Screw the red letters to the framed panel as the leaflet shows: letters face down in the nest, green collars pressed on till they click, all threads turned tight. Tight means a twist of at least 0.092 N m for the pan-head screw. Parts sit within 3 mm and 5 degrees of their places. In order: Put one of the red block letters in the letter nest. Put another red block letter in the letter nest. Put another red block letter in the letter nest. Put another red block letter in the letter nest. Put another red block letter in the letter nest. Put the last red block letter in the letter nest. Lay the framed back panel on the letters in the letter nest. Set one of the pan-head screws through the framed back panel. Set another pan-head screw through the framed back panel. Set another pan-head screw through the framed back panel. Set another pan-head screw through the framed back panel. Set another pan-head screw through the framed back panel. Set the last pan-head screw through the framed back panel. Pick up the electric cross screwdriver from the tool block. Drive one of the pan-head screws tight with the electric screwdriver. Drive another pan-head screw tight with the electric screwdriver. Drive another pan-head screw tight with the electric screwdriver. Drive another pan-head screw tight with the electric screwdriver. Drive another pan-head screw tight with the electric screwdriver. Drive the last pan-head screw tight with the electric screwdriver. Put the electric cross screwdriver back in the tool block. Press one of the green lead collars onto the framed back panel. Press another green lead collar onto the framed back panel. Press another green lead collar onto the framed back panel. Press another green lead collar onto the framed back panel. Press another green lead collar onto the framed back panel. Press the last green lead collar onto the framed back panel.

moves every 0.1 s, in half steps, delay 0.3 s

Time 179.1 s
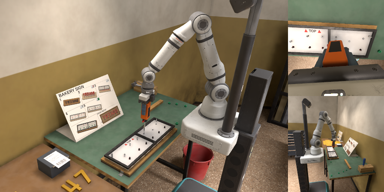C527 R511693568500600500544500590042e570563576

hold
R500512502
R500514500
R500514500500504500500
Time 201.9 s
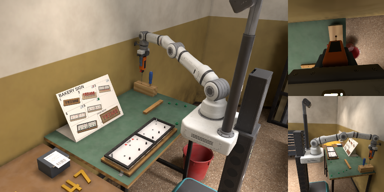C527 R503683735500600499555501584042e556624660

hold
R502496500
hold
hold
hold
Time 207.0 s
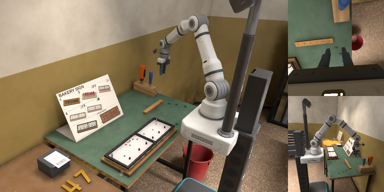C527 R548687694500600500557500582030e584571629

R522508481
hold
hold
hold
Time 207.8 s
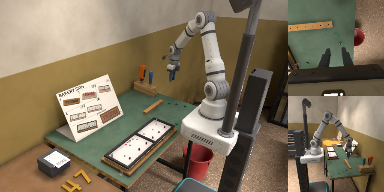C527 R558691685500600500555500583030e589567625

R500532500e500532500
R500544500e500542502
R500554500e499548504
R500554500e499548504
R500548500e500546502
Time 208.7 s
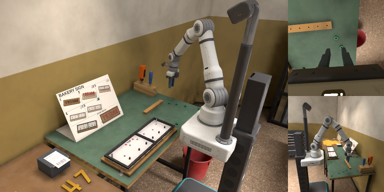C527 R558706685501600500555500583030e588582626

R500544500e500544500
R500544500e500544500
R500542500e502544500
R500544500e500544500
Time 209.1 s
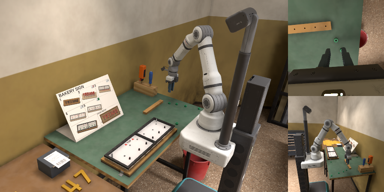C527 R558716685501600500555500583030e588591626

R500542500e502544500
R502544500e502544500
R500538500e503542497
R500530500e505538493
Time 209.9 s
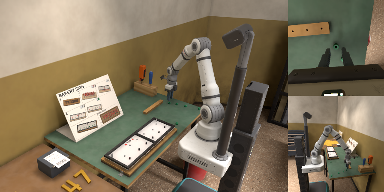C527 R558731685500600500555500583030e589608625

hold
hold
R500516500
R500532500498500502500
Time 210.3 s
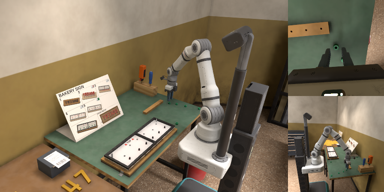C527 R558731685501600500555500583030e589608625

R500540500
R502534500
R502520498
hold
hold
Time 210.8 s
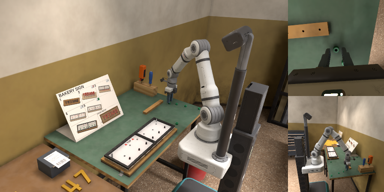C527 R558737685500600499555501583030e587610629

R500498500500500500478
hold
hold
hold
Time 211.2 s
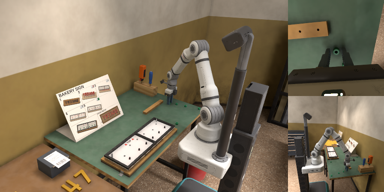C527 R559738685500600499555501583030e587611629

hold
hold
hold
hold
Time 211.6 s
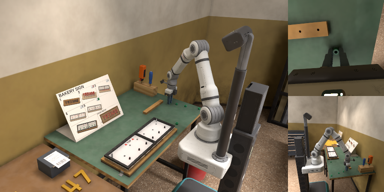C527 R559738685500600499555501583016e587610629

R498476498
R495452489
R486438456
R476444419
R464460387
R458478370
R456490362
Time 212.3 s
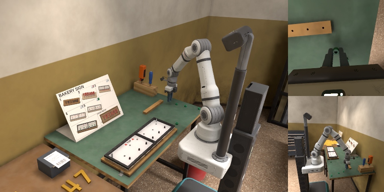C527 R556728677500600500555501583016e589605618

R456492360
R456492360
R456492360
R456490362
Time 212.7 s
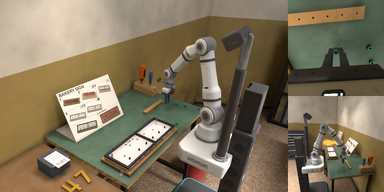C527 R549725654500600500555500583016e592599602

R456490360
R456490360
R454492361
R454492361
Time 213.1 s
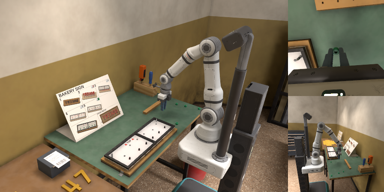C527 R539722623500600500555500583016e595597590

R454490361
R456490360
R456490360
R456490360
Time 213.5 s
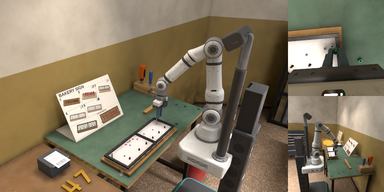C527 R530721595500600501555499583016e596596583

R454490361
R454490363
R455494367
R465512393
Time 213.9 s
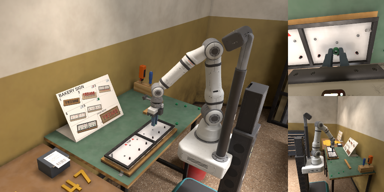C527 R523719571500600501555500583016e590597578

R477532425
R485544462
R494544485
R500528498
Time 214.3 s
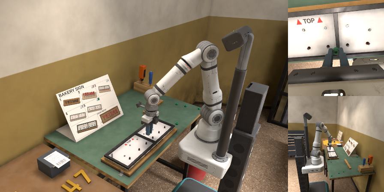C527 R516719547500600500555500583016e581600570

hold
hold
R500500500
hold
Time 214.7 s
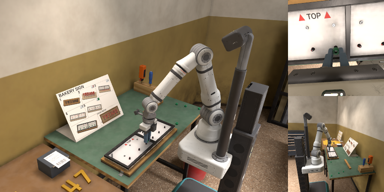C527 R515726544500600500555500583016e577602568

R498504500
R496508501
R496514501
R498518500
R500520500
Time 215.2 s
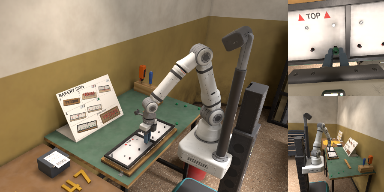C527 R515727544500600500555500583016e576602568

R500522500
R500522500
R500522500
hold
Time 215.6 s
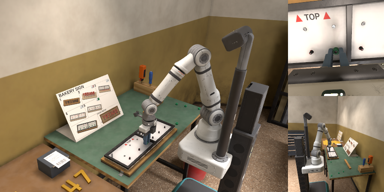C527 R514729544500600500555501583016e574603567

hold
R500510500
R500504500500498498510
R500502500
hold
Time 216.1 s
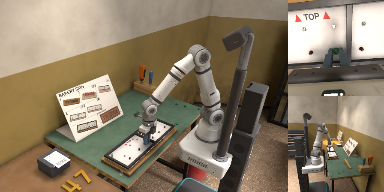C527 R514730544500600500555501583016e574603567

hold
hold
hold
R498474502
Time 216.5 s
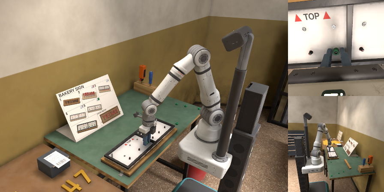C527 R514730544500600500555500584026e573603567

R494452512500496500504
R479442544500484502500
R465456582498472502500
R450478612498462502500
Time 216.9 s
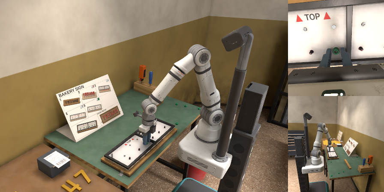C527 R514726545500600499554500584026e576602569

R444498625497458503500
R444510632498454502500
R444512634499454504500
R449510637499452506500
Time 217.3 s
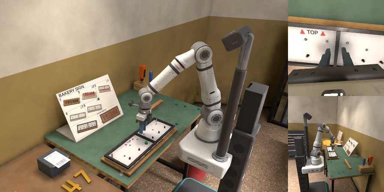C527 R505720565499600497533503594030e576601576

R451512636499454506500
R456512639501454506500
R460512640501454506500
R464512641501454506500
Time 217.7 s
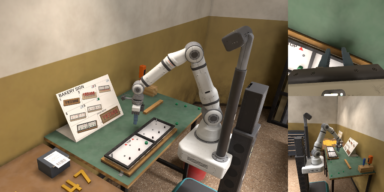C527 R494722592497600494501506600030e568605586

R468512641501454506500
R468514641501454506500
R468512639501454506500
R456514633501454506500
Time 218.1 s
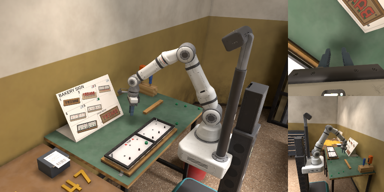C527 R486724620495600493469505595030e560610599

R443514620499458506500
R427514601500462508500
R414514583500466508500
R408512566500470508500
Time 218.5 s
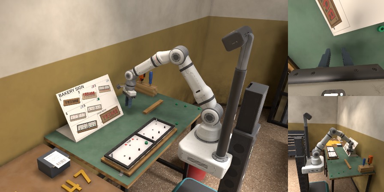C527 R478727646494599490441504581030e552620613

R410512555499474506500
R427510541499480506500
R447508527501486506500
R472504513501492504500
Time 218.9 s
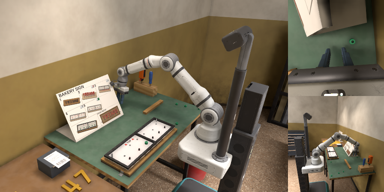C527 R460729661491599487425502566030e540637624

hold
hold
hold
hold
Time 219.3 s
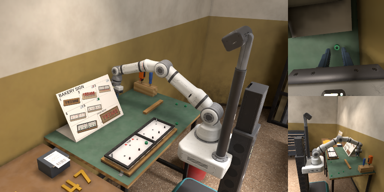C527 R453730664490599486420500560030e536646626

R496516499
R494532499
R494542499
R498534500
R500520500
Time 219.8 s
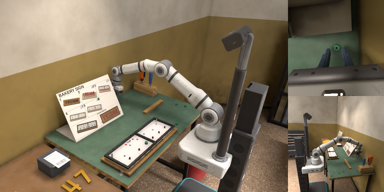C527 R453732664490599487420500561030e535647627

hold
hold
R500498500500500500478
hold
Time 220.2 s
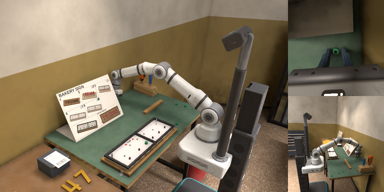C527 R452738664490599486420500561030e534649627

hold
hold
hold
hold
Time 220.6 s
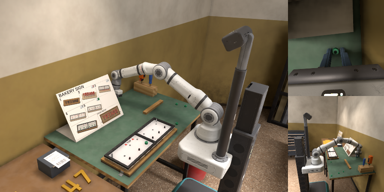C527 R452738664490599486420500561017e534649627

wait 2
R502476500
R502450500
R502428500
R500426500
R500422500
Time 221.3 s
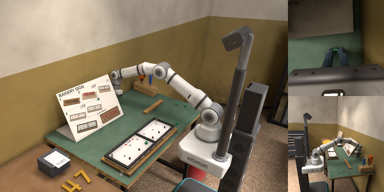C527 R452734664490599487420500561016e535647627

R500422500
R500420500
R500424500
R502424500
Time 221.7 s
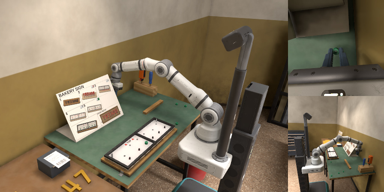C527 R452721664490599487420500561016e537643625

R502422500
R502420500
R502422498500498500500
R506422488500494502500
